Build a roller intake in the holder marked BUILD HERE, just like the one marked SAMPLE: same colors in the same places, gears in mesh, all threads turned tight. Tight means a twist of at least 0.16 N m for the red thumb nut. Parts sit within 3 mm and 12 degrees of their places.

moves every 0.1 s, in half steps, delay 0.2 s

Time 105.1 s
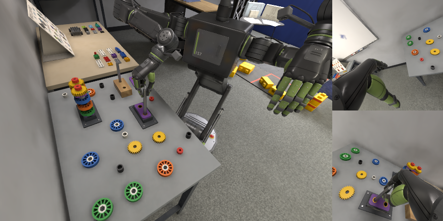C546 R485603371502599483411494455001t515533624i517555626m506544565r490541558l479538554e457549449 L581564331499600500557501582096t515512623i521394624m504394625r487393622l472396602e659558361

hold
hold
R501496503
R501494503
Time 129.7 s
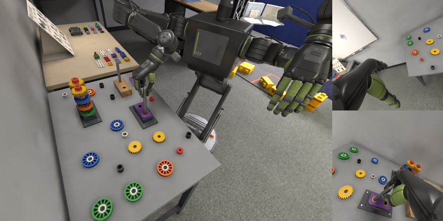C546 R485605372501598482410493456001t514533624i517555626m506544565r490541558l479538554e456551449 L581564331499600500557501582096t515512623i521394624m504394625r487393622l472396602e659558361

R501508498
R498508499
R498506499
R499506502
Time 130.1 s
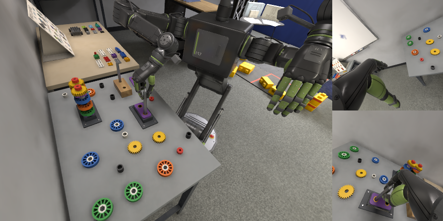C546 R486607372501598482410494456001t514533624i517555626m506544565r490541558l479538554e456552448 L581564331499600500557501582096t515512623i521394624m504394625r487393622l472396602e659558361

R501506503
R500504504
R500502504
hold
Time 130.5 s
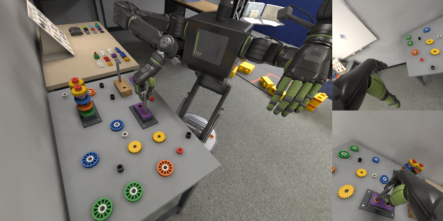C546 R485609371501598482410493456001t514533624i517555626m506544565r490541558l479538554e456553448 L581564331499600500557501582096t515512623i521394624m504394625r487393622l472396602e659558361

R499498502
hold
hold
hold
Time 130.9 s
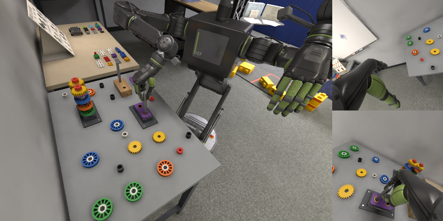C546 R485609371501598482410494456001t514533624i517555626m506544565r490541558l479538554e456553448 L581564331499600500557501582096t515512623i521394624m504394625r487393622l472396602e659558361

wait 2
Rt502512497i501489496l500500501
Rt501504499i501496499l500500501
Rt500499500i500501500l501500500
Rt500497500i500503500l501500500
Rt500495500i499504500
Rt501488499i499515499m500499503r500500502l500500501
Rt501491500i498513500m500500505l500500502
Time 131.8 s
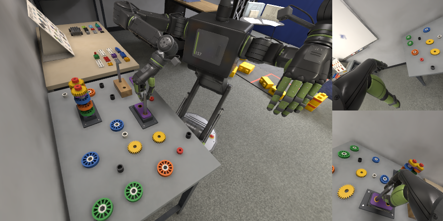C546 R485609371501598482410494456005t514531624i517557626m506544565r490541558l479538554e456553448 L581564331499600500557501582096t515512623i521394624m504394625r487393622l472396602e659558361

R501496503t501496500m500500504r500501504l500501504
Rm500501506r500500504
Rm500500502l500501503
R499496502m500500502
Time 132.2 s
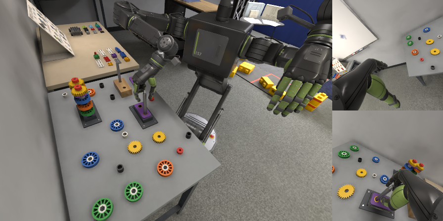C546 R485609371501598482410493456020t515522624i515571626m506543570r490541561l479538557e456553448 L581564331499600500557501582096t515512623i521394624m504394625r487393622l472396602e659558361

R498478503i500499500m500500502r500500502
R500456504l500500501
R500436504r500500502
R498426503500502500500
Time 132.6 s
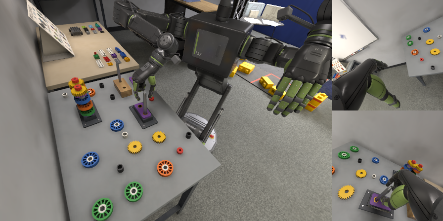C546 R485606371502598482410494456019t515523624i515571626m506543573r490541564l479539559e456552448 L581564330499600500557501582096t515512623i521394624m504394625r487393622l472396602e659558361

R491440515500506500500
R482462533498510499500
R467476557499516497500
R453482577499520497500
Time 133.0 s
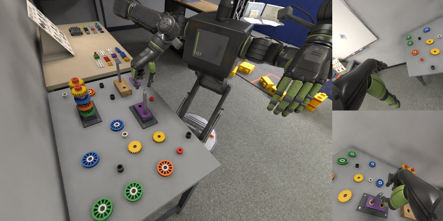C546 R484593373501598482409493459019t515523624i515570626m506543574r490541566l479539560e457546451 L581564330499600500557501582096t515512623i521394624m504394625r487393622l472396602e659558361

R446488589499524497500
R445490593499526497500
R444492595500526496500
R442494594500526496500e486500592
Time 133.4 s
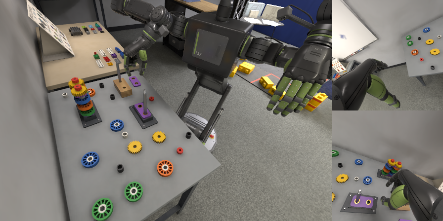C546 R474590390500598481403495474019t515523624i515570626m506543574r490541566l479539560e451546464 L581564331499600500557501582096t515512623i521394624m504394625r487393622l472396602e659558361

R442496594499526497500e493496596
R444498595499526497500e495510596
R445500593499526497500
R447502590499524497500
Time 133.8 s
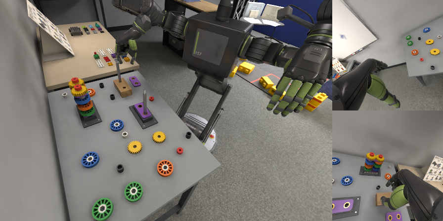C546 R461589410499598480400498494019t515523624i515570626m506543574r490541566l479539560e448547485 L581564331499600500557501582096t515512623i521394624m504394625r487393622l472396602e659558361

R458506573499518497500
R469510554501514498500
R483510532
R492510514
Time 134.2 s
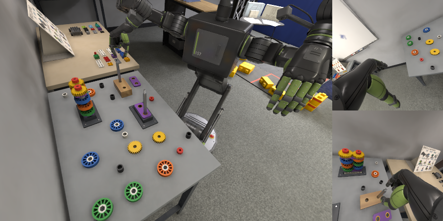C546 R450590427498598479400500510019t515523624i515570626m506543574r490541566l479539560e447554503 L581564331499600500557501582096t515512623i521394624m504394625r487393622l472396602e659558361

R497506505
hold
hold
hold
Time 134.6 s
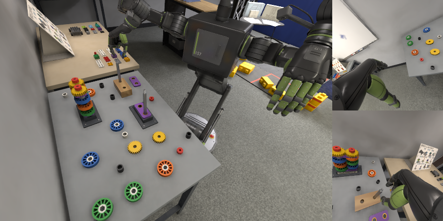C546 R448592430498598480401500512019t515523624i515570626m506543574r490541566l479539560e448557508 L581564331499600500557501582096t515512623i521394624m504394625r487393622l472396602e659558361

hold
hold
R501498498
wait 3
R497502501500508500500
R496508500500516500500
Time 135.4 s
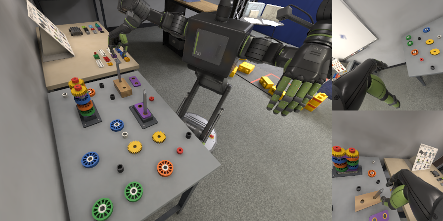C546 R448592430497598480401500512019t515523624i515570626m506543574r490541566l479539560e448557507 L581564331499600500557501582096t515512623i521394624m504394625r487393622l472396602e659558361

R494516499499522502500
R492520498499528502500
R495522497500532500500e497482467
R495524497500532500500e499476467
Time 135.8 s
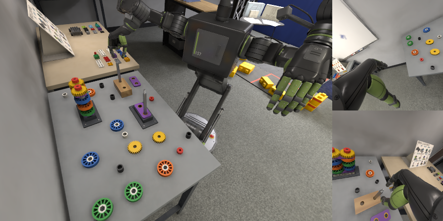C546 R447594430495598480403499522019t515523624i515570626m506543574r490541566l479539560e447556505 L581564331499600500557501582096t515512623i521394624m504394625r487393622l472396602e659558361

R497524498500526500500e501476475
R497526501500520500500e501486479
R497528501500512500500e498496487
R499532502e498502496
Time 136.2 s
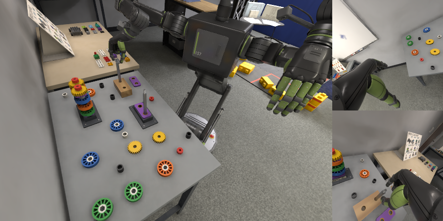C546 R446600429491598482410499544019t515523624i515570626m506543574r490541566l479539560e447552498 L581564331499600500557501582096t515512623i521394624m504394625r487393622l472396602e659558361

R499520502e498506499
hold
R502498501
hold
